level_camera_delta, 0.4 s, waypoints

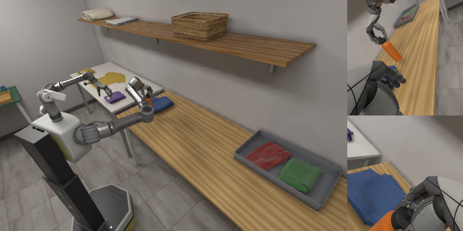R -325 859 1531, 3 100 4, 54 -5 84, 36, tips 15 27 134, 26 79 135, 7 79 135, -11 73 131. L -747 858 1601, 0 100 0, -98 0 21, 104, tips 9 10 133, 25 -112 135, 6 -113 135, -12 -114 131. Base. Camera 1131, -5 58 81, 100 9 0

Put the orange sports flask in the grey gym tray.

R499499501500500500485t502528491i498480495m500491498r500501500 L499500500500500500499t500500500i500500500m500500500r500500500 B501491497
